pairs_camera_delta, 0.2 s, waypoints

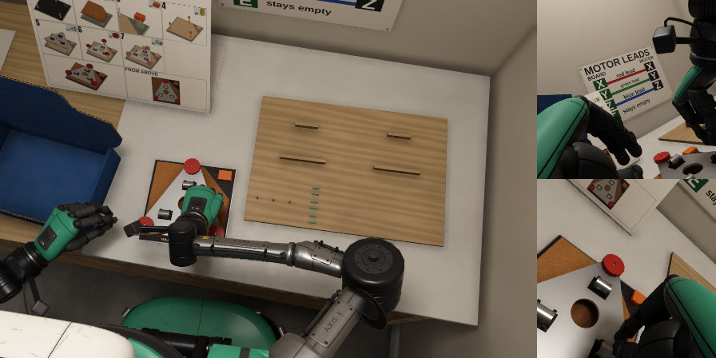R -150 72 1104, 1 30 95, 13 -94 30, 0, tips 14 41 124, 17 52 126, 7 43 70, -10 41 62, -21 40 56. L -330 88 1035, 66 -18 73, -36 77 52, 6, tips 15 -36 124, 24 -57 126, 6 -57 125, -10 -40 66, -21 -39 60. Base. Camera 1146, 0 -31 -95

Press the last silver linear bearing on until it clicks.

R: position x=-1 y=+3 z=+2 rotation rx=+0.0 ry=+0.0 rz=-0.1 thumb thumb_x=+1 thumb_y=+4 thumb_z=-1 index index_x=+1 index_y=-5 index_z=-1 middle middle_x=+0 middle_y=+0 middle_z=-2 ring ring_x=+0 ring_y=+0 ring_z=-2 little little_x=+0 little_y=+0 little_z=-1 | L: position x=+0 y=+0 z=+0 grip=+1 thumb thumb_x=+0 thumb_y=+0 thumb_z=+0 middle middle_x=+0 middle_y=+0 middle_z=+0 ring ring_x=+1 ring_y=+0 ring_z=+0 little little_x=+0 little_y=+0 little_z=+0 | base forward=+0 left=+0 turn_left=+0.0
